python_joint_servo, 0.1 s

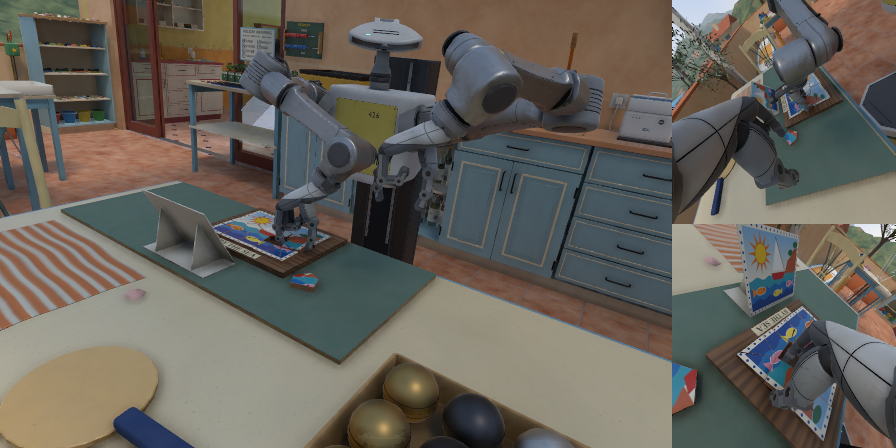R joints 110 7 -96 84 100 -97 169, 579 134 39, 4 8 -100, 27 -96 -7, 29, tips 13 18 134, 16 79 136, 7 47 76, -11 44 67. L joints 89 86 -71 93 136 -77 -53, 595 380 215, 0 -1 -100, -18 98 0, 38, tips 12 -13 134, 16 -88 136, 7 -47 80, -11 -43 71. Torso joints 528. Base. Camera 1250 690 444, -77 -52 -37, -58 81 8
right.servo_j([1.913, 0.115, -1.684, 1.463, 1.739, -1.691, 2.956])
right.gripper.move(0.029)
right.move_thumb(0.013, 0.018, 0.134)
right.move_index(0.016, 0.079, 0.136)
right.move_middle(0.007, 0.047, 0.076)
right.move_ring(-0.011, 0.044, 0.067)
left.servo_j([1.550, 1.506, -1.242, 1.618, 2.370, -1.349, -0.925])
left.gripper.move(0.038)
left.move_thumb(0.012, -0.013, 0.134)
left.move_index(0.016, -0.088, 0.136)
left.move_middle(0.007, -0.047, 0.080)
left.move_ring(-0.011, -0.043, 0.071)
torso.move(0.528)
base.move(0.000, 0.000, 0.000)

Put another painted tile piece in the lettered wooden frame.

right.servo_j([1.918, 0.119, -1.678, 1.462, 1.743, -1.697, 2.952])
right.gripper.move(0.014)
right.move_thumb(0.011, 0.022, 0.133)
right.move_index(0.017, 0.075, 0.135)
right.move_middle(0.007, 0.047, 0.075)
left.gripper.move(0.037)
left.move_thumb(0.013, -0.014, 0.134)
